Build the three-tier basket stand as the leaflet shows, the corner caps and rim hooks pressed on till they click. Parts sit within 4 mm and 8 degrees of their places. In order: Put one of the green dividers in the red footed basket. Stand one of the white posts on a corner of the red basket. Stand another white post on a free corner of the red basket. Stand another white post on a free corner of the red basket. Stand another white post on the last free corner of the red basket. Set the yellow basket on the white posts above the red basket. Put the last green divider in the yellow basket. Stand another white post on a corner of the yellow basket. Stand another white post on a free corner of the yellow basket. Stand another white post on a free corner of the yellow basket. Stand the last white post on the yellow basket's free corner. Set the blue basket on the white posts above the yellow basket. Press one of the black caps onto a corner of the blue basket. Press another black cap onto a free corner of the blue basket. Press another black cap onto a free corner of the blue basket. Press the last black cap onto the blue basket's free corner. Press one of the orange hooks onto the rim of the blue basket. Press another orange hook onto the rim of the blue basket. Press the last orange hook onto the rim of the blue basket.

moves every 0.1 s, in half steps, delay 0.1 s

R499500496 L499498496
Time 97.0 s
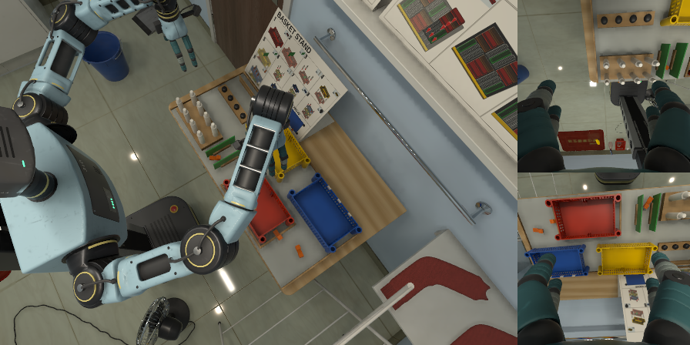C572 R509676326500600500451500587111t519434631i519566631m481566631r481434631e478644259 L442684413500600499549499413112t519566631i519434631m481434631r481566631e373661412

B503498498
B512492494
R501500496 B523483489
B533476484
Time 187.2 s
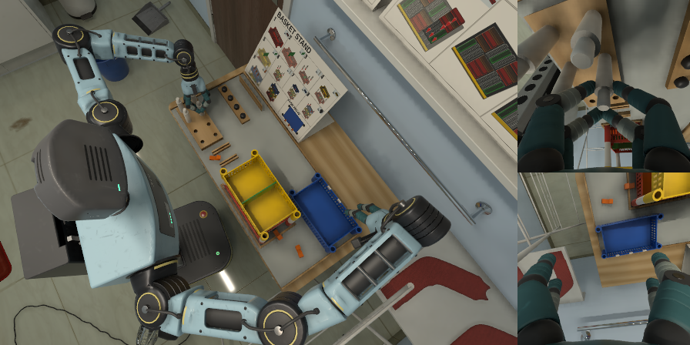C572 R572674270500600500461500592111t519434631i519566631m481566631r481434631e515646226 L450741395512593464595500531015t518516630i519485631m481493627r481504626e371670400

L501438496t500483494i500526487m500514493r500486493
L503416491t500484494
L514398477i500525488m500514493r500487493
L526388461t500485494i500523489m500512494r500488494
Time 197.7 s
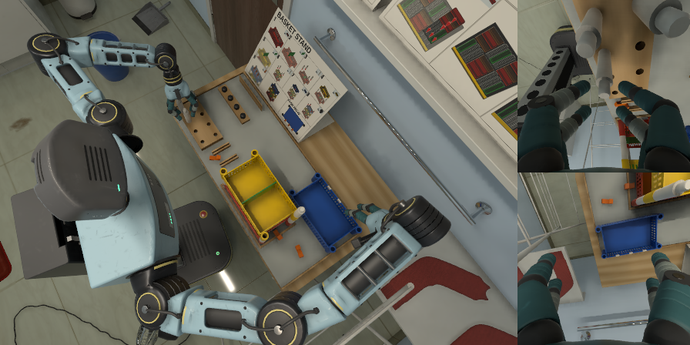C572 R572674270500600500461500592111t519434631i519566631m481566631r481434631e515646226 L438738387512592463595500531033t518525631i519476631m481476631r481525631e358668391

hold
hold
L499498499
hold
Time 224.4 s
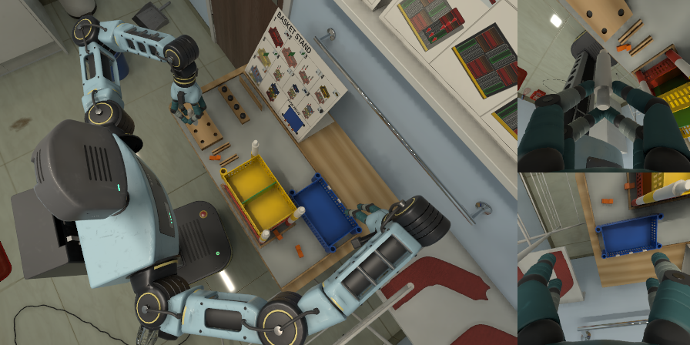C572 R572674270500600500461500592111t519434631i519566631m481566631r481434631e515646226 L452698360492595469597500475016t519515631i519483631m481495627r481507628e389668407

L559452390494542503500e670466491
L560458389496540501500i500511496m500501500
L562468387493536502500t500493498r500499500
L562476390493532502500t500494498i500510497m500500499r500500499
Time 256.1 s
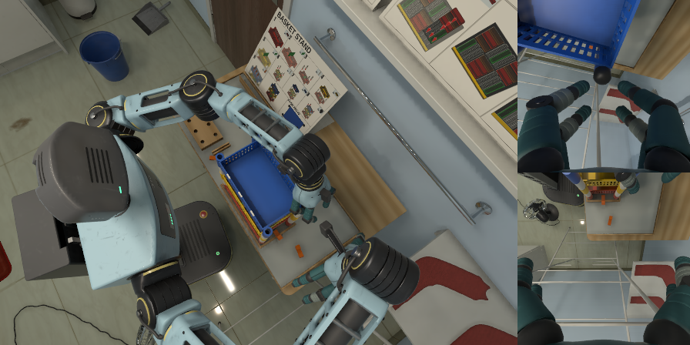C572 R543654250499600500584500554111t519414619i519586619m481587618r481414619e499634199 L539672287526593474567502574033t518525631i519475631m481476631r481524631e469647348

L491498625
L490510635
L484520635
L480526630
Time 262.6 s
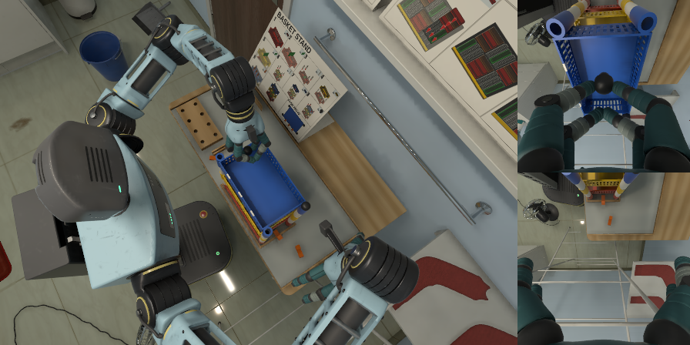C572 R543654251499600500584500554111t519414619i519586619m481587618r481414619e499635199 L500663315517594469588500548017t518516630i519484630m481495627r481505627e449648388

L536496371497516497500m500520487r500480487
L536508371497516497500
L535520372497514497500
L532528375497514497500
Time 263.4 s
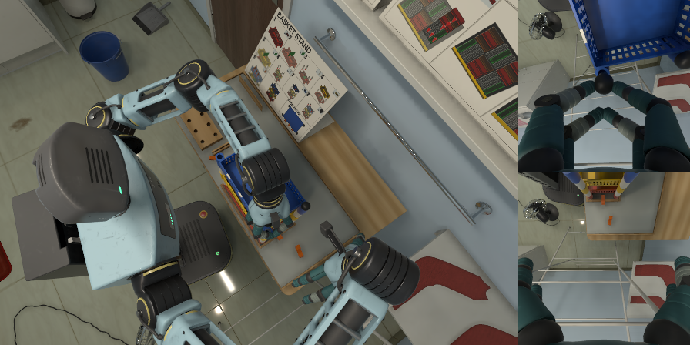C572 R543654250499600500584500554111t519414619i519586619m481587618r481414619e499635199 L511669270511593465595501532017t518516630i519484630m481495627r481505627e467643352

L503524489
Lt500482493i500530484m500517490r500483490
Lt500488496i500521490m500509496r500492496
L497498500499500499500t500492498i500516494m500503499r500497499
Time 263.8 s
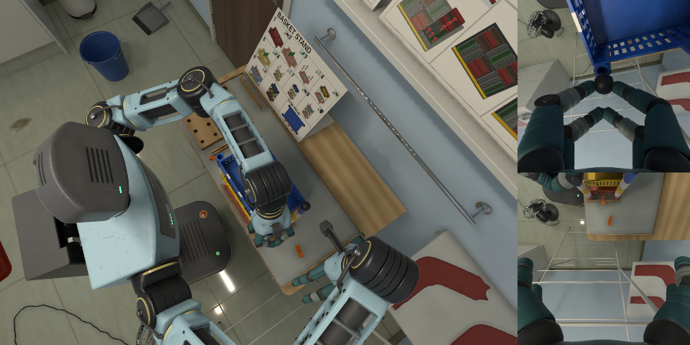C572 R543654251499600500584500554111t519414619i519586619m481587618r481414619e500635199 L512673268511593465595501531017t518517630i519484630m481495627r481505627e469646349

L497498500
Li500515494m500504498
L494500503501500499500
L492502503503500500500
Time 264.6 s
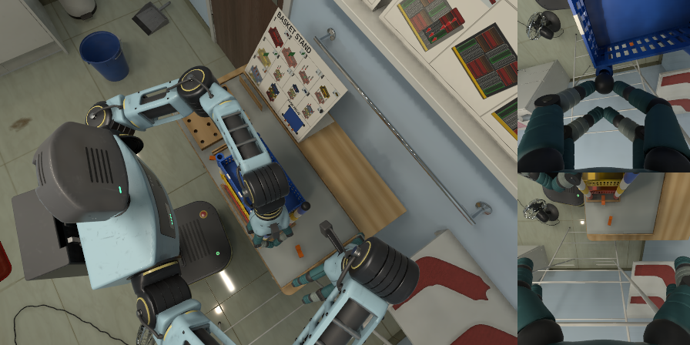C572 R543654251499600500584500554111t519414619i519586619m481587618r481414619e500635199 L512674267511593465595500531018t518518631i519484630m481494628r481506628e469646350

L497510503
L496512501i500514495
L496512501
L496512501
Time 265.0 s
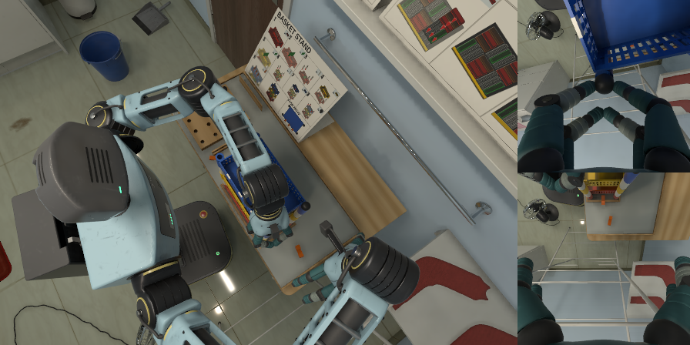C572 R543654251499600500584500554111t519414619i519586619m481587618r481414619e500635199 L512676268511593465595500531018t518518631i519484630m481493627r481506627e469647350

L496510501
L496510501
L497514500t500488496i500518492m500507497r500493497
L497516500t501486495i500522490m500511495r500490495
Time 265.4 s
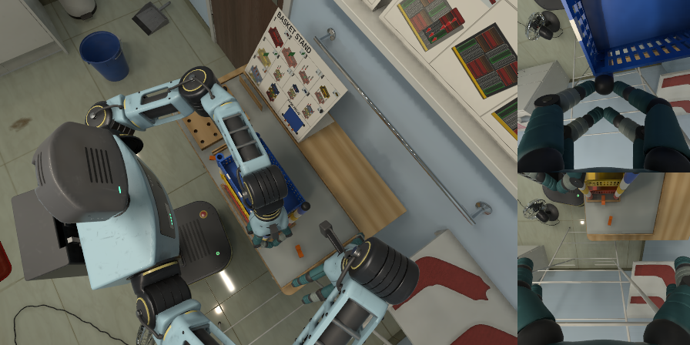C572 R543654250499600500584500554111t519414619i519586619m481587618r481414619e500635199 L512677268511593465595500531018t518517631i519484630m481493627r481506627e469647351

L499498501t501484494i500525488m500514493r500486493
Lt501483493i500526487m500515492r500485492
hold
Lt500483493r500486492
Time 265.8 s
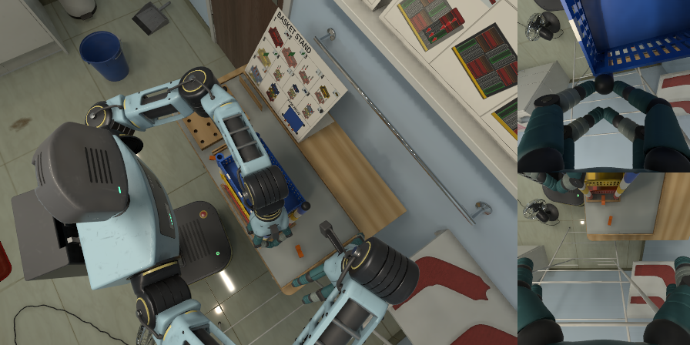C572 R543654250499600500584500554111t519414619i519586619m481587618r481414619e500635199 L512677268511593466595500531017t519517630i519484630m481495627r481505627e469647350

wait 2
Lt500488496i500519492m500510495r500490495
Lt500496499i500506498m500503499r500497499
Lt500501500i500499500m500499500r500501500
Lt500503500i500497500m500497500r500503500
Lt500505500i500495500m500493500r500507500
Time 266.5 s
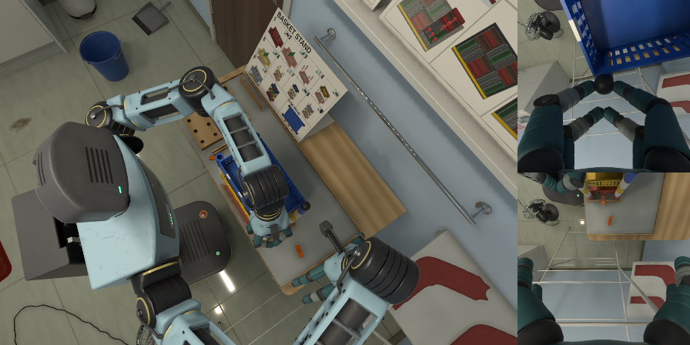C572 R543654251499600500584500554111t519414619i519586619m481587618r481414619e500635199 L512677268511593465595500531019t519518631i519482630m481493628r481506627e469647351

Lt500508500i500493500m500487502r500513502
Lt500505500m500487503r500513503
Li500497501m500489503r500511503
L496494501m500493502r500507502
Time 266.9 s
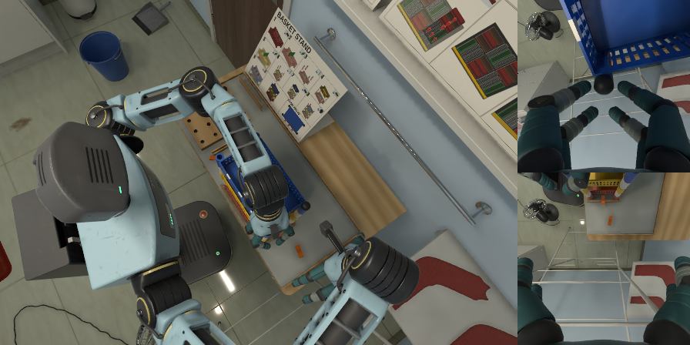C572 R543654251499600500584500554111t519414619i519586619m481587618r481414619e500635199 L512677268511593465595500531031t519524631i519477631m481485628r481515628e469647351

L496480501t500499500
L493466504t500500501m500497501r500503501
L485462524m500498500
L474466550
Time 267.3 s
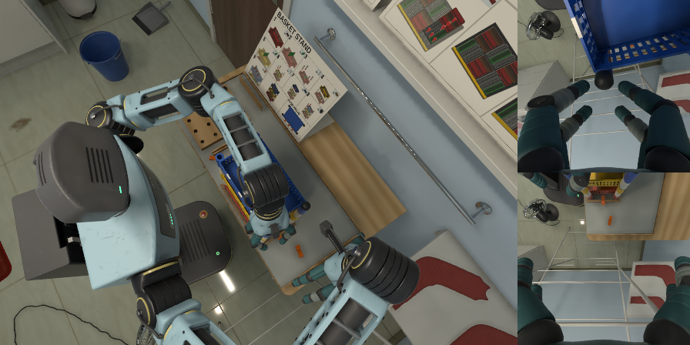C572 R543654251499600500584500554111t519414619i519586619m481587618r481414619e500635199 L512675268511593465595500531034t519525631i519475631m481477631r481523631e469646350

L462472583500498500500r500501500
L455478607501494501500
L453484621501492501500
L454492625501492501500
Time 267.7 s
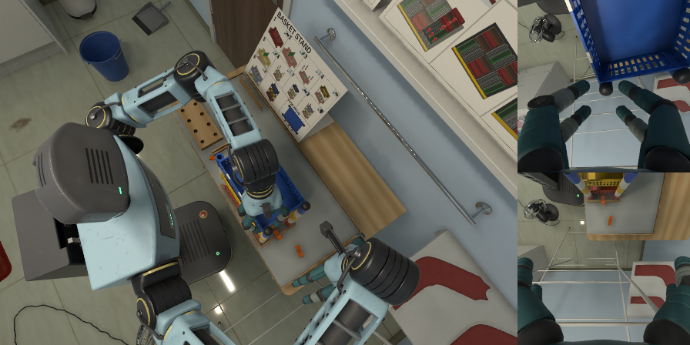C572 R543654250499600500584500554111t519414619i519586619m481587618r481414619e500635199 L507669280512593465595500532034t519525632i519475631m481475631r481525631e465645362

L456498627501492501500
L458502627503492503500
L461506627503490503500
L463512628503490503500
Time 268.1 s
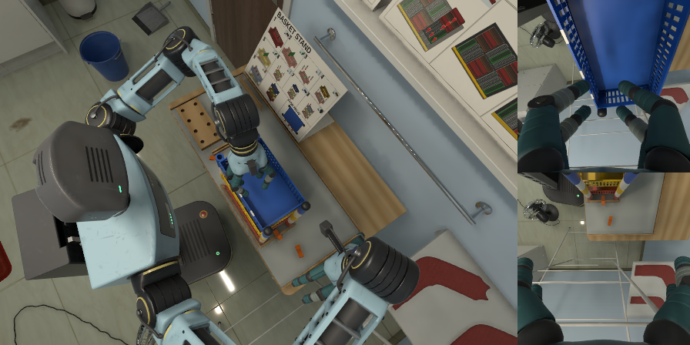C572 R543654251499600500584500554111t519414619i519586619m481587618r481414619e499635199 L499668303515593466593499538034t519525632i519475631m481475631r481525631e455648381

L465518628501488501500
L467522629501488501500
L470526629501488501500
L471530628503488503500
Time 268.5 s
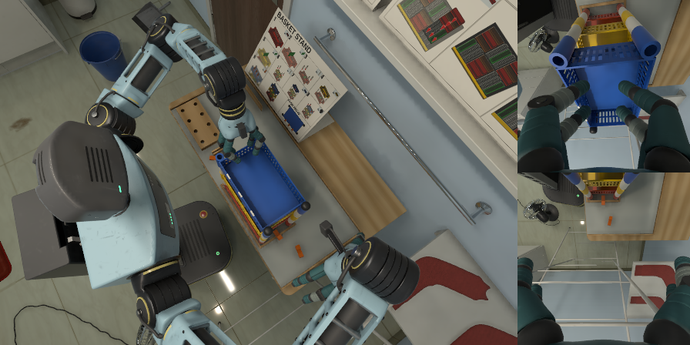C572 R543654251499600500584500554111t519414619i519586619m481587618r481414619e499635199 L494671325517593467590499544034t519525632i519475631m481475631r481525631e441654397

L474536625503488503500
L475540623501488501500
L478548623501486501500
L478552621501486501500
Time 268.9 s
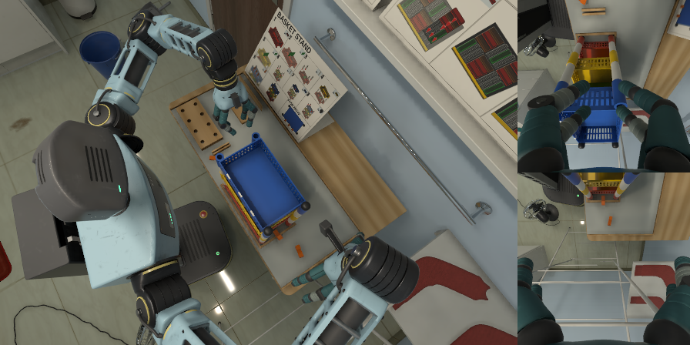C572 R543654251499600500584500554111t519414619i519586619m481587618r481414619e499635199 L489677348519593469586500551034t519525632i519475631m481475631r481525631e425661406

L479558619501486501500
L482562616501488501500
L482568613501488501500
L484572609503488500500
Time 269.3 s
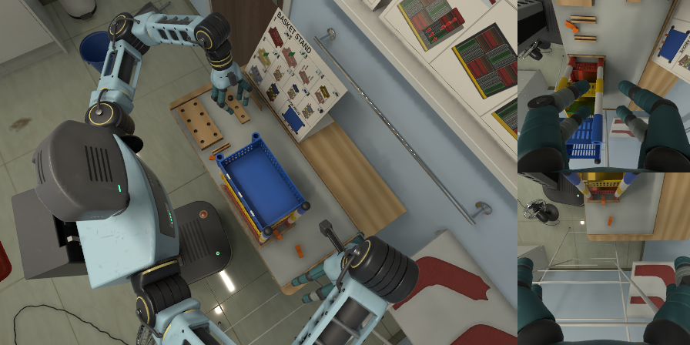C572 R543654251499600500584500554111t519414619i519586619m481587618r481414619e500635199 L487686367521593470582500557034t519525632i519475631m481475631r481525631e409667409

L485578605503486500500
L485582602501486499500
L485588596500488500500
L486592592500488500500
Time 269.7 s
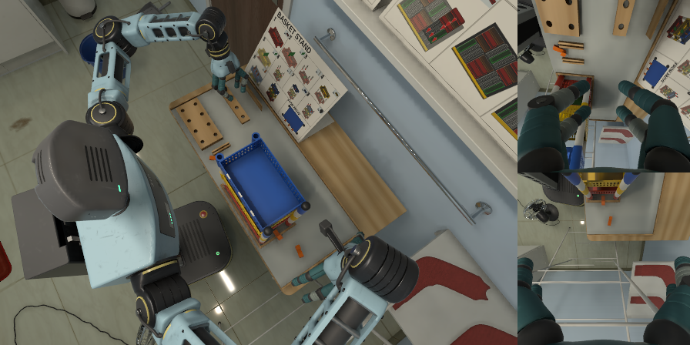C572 R543654251499600500584500554111t519414619i519586619m481587618r481414619e500635199 L484701389524593472577500564034t519525632i519475631m481475631r481525631e397670409

L487598585501488499500
L489604578501488499500
L488610570501490499500
L488616561501490499500
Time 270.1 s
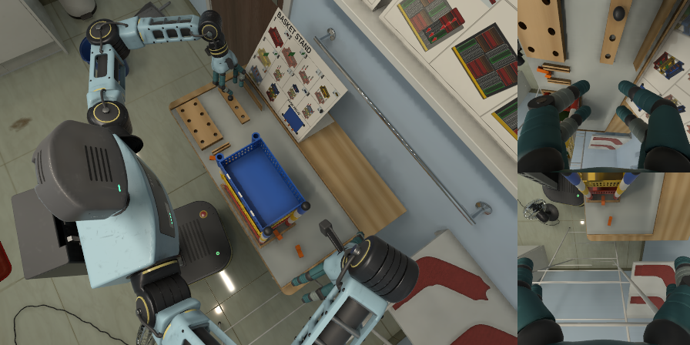C572 R543654251499600500584500554111t519414619i519586619m481587618r481414619e500635199 L482718405526593472572501569034t519525632i519475631m481475631r481525631e392672408

L490620548503490500500
L491622536503492500500
L493614521
L496600510501496499500e520516502
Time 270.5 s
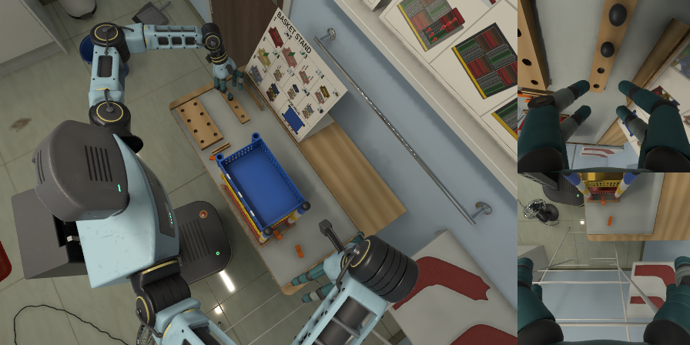C572 R543654251499600500584500554111t519414619i519586619m481587618r481414619e500635199 L481740415527593474568501573034t519525632i519475631m481475631r481525631e393676408

L497576503
L500552500
L499528499
hold
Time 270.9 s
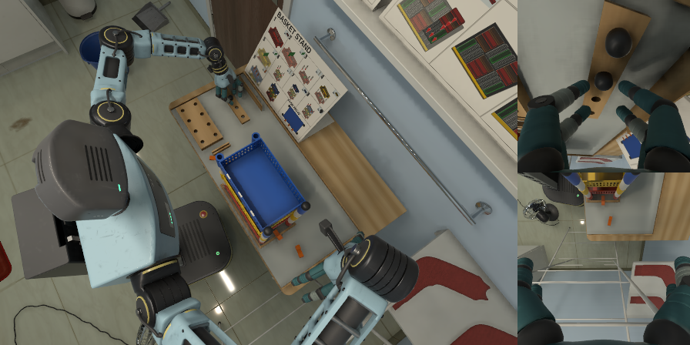C572 R543654251499600500584500554111t519414619i519586619m481587618r481414619e500635199 L480755417528593474567500574034t519525632i519475631m481475631r481525631e396678408

hold
hold
L500498497t500500499
L501498496t500499499m500506500r500494500
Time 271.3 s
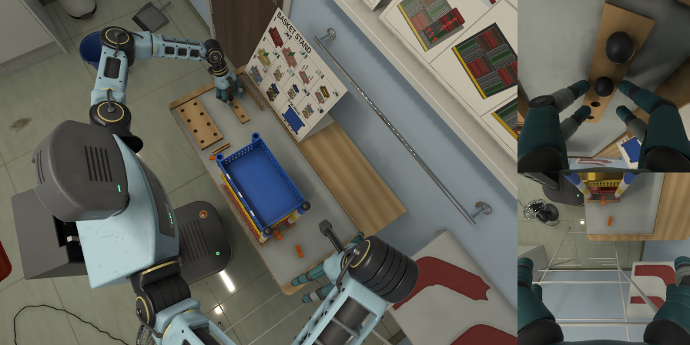C572 R543654251499600500584500554111t519414619i519586619m481587618r481414619e500635199 L480756417528593475567500574034t519525632i519475631m481475631r481525631e396679408

Lt500495499i500506499m500505499r500494499
L501494496t500493498i500510497m500508498r500491497
L500480497t500493499i500511497m500507498r500493498
L500462497t500494499i500510497m500508498r500492498
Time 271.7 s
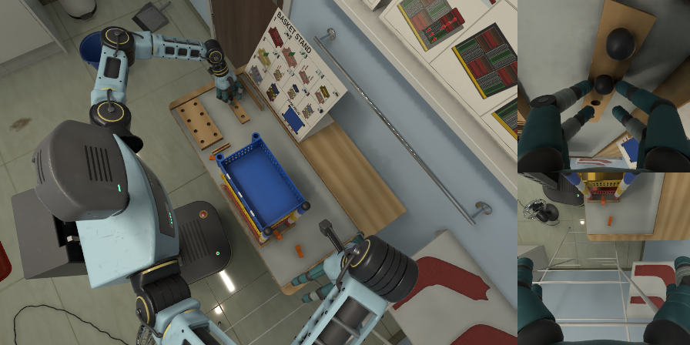C572 R543654251499600500584500554111t519414619i519586619m481587618r481414619e500635199 L481756416528593475567500574024t519520630i519481630m481481630r481518630e397679408

L501434490500504500500i500506499m500505499r500495499
L502410480501508501500t500494499i500507498m500505499r500495499
L505392466501510501500t500493499i500509498m500505499r500495499
L512386453500512500500t500492498i500511497m500506498r500494498
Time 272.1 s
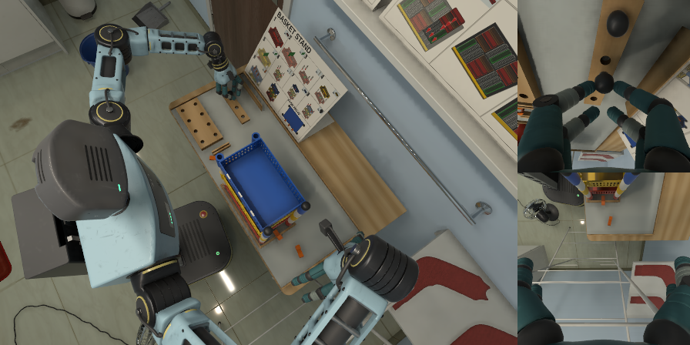C572 R543654251499600500584500554111t519414619i519586619m481587618r481414619e500635199 L481746415528593475568500573020t519518630i519483630m481487629r481512629e394676408

L515386442500514500500t500491497i500514496m500506498r500494498
L519388435499516501500t500490497i500516495m500506498r500494498
L519392429499518501500t500489496i500517494m500506498r500494498
L521396426499518501500t500488496i500518493m500506498r500494498
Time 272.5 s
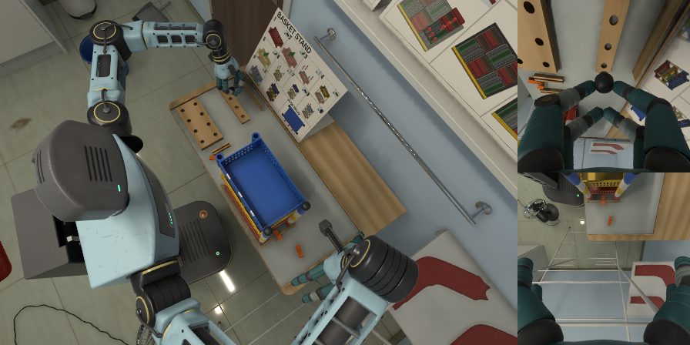C572 R543654251499600500584500554111t519414619i519586619m481587618r481414619e500635199 L484723404525593473575499567018t519517630i519483631m481493627r481506627e394673408

L521398420499518501500t500487496i500519492m500507497r500493497
L523400416499520501500t500486495i500521491m500508496r500492496
L523404413500520500500i500522490m500509495r500491495
L524408409500520500500t500485494i500523490m500510495r500490495e565478499
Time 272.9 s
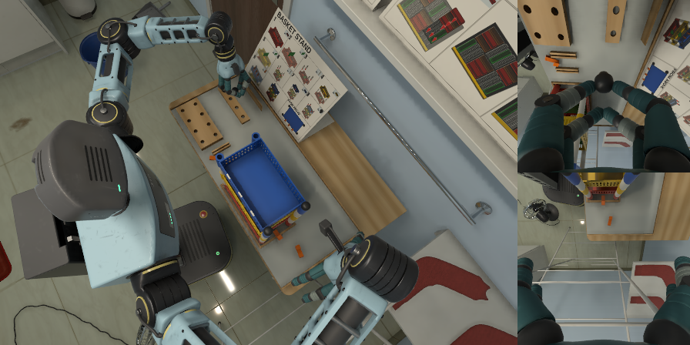C572 R543654251499600500584500554111t519414619i519586619m481587618r481414619e500635199 L488705390521593471582500558017t519517631i519483631m481494627r481506627e401672409

L525412408500518500500t500484493i500524488m500511494r500489494
L525416405499518501500i500525488m500512494r500488494
L527420403497518500500t500483493i500527487m500513493r500487493
L527424401497518500500t500482492i500528486m500514492r500486492
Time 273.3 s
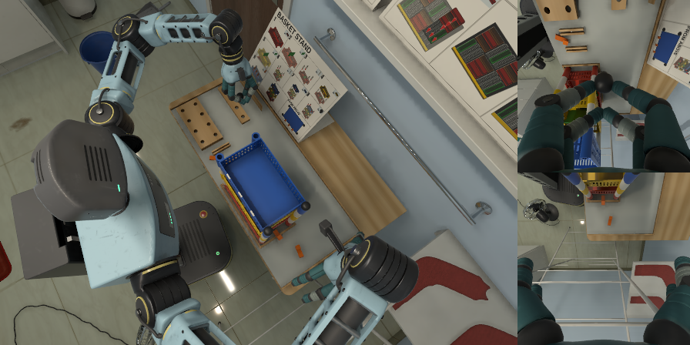C572 R543654251500600500584500554111t519414619i519586619m481587618r481414619e500634199 L493689374517593469588500548017t519517630i519484631m481494627r481505627e413668409

L529428398499518499500i500529485m500515491r500485491
L528434393499516499500t500481492i500530484m500516491r500484491e583462469
L531440391499516499500t500480491i500531483m500517490r500483490
L528448391497514500500
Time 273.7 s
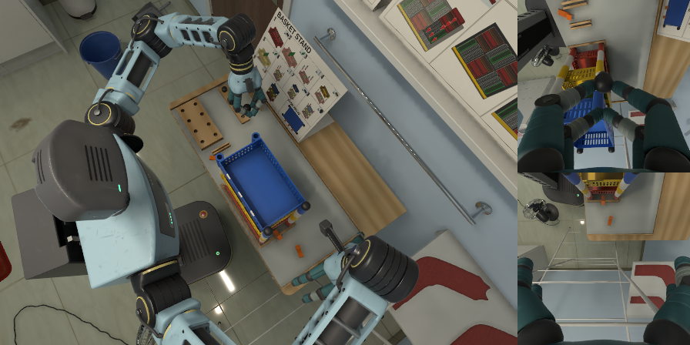C572 R543654251499600500584500554111t519414619i519586619m481587618r481414619e500635199 L498677355514593467592500538017t519516630i519484631m481494627r481505627e429662405

L528462399496512499500
L523478413497508497500
L515500442
L505514469499502499500
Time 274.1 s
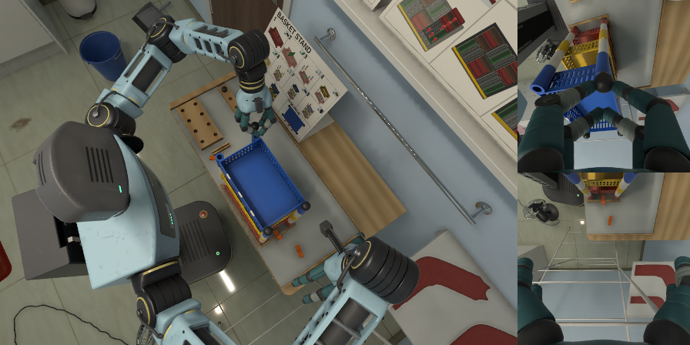C572 R543654251499600500584500554111t519414619i519586619m481587618r481414619e499635199 L504671337511593465595500532017t519516630i519484631m481494627r481505627e442656397

L500514489
hold
hold
hold
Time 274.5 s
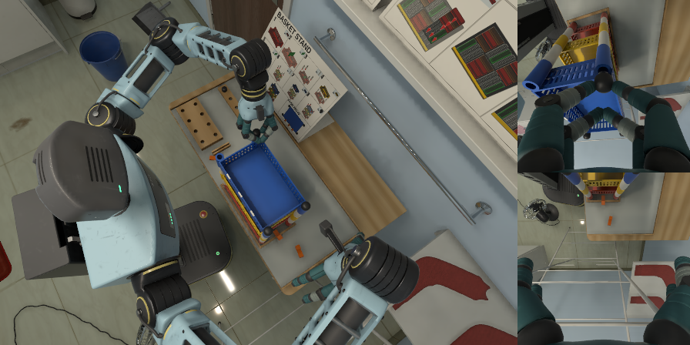C572 R543654251499600500584500554111t519414619i519586619m481587618r481414619e499635199 L504673335511593464595500531017t519516630i519484631m481494627r481505627e444657396

L497500500
hold
hold
L497500503
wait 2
L496500501
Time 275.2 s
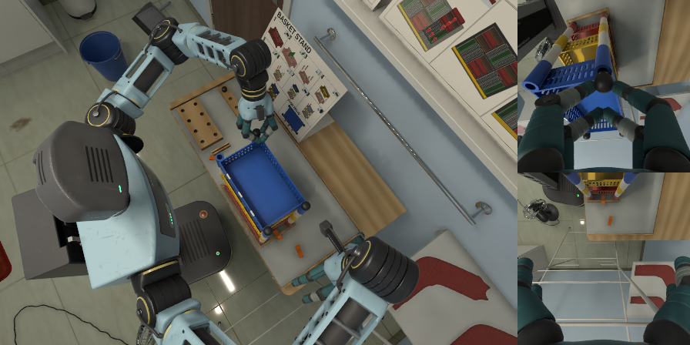C572 R543654251499600500584500554111t519414619i519586619m481587618r481414619e499635199 L504673335512593464595500531017t519516630i519484631m481494627r481505627e444657396

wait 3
L497500500501500499500
L496504499504500496500
L494506497
L494508497503500497500
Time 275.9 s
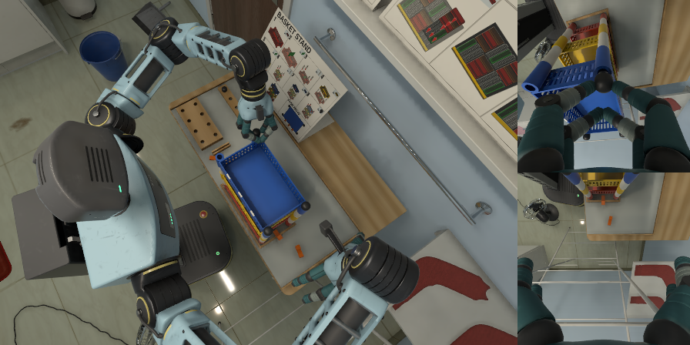C572 R543654251499600500584500554111t519414619i519586619m481587618r481414619e499635199 L504673335512593465595499531017t519516630i519484631m481494627r481505627e443657396

L496510499
L497512500
L497512500
L497512500
